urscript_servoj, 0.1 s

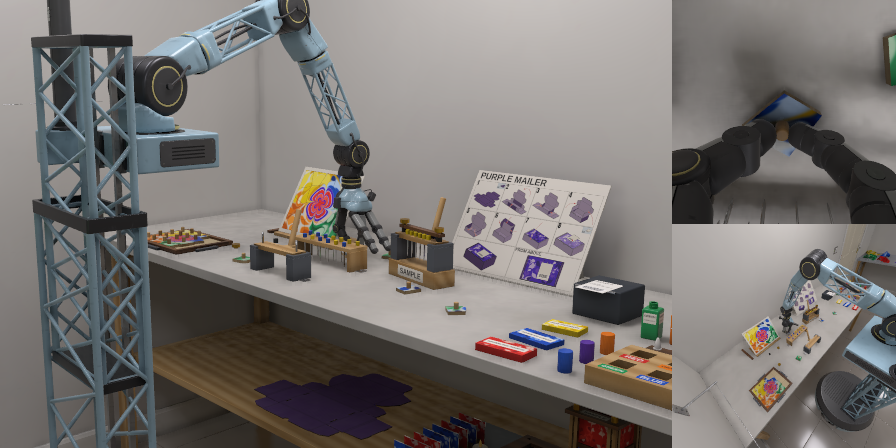R joints -15 63 -8 91 16 26 82, 754 114 33, 1 0 -100, 9 -100 0, 8, tips 0 -18 177, 30 122 159, 0 13 179, -30 125 157. Torso joints 681. Camera -823 -1824 583, 61 77 -19, 79 -62 0
servoj([-0.2564, 1.1079, -0.1312, 1.5967, 0.2769, 0.4481, 1.4281])
rq_move(241)
set_thumb([0.000, -0.018, 0.177])
set_index([0.030, 0.122, 0.159])
set_middle([0.000, 0.013, 0.179])
set_ring([-0.030, 0.125, 0.157])
set_torso([0.681])

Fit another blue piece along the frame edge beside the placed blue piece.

servoj([-0.2565, 1.1105, -0.1309, 1.5960, 0.2771, 0.4467, 1.4281])
rq_move(255)
set_thumb([0.000, -0.010, 0.173])
set_index([0.030, 0.117, 0.163])
set_middle([0.000, 0.001, 0.173])
set_ring([-0.030, 0.118, 0.163])
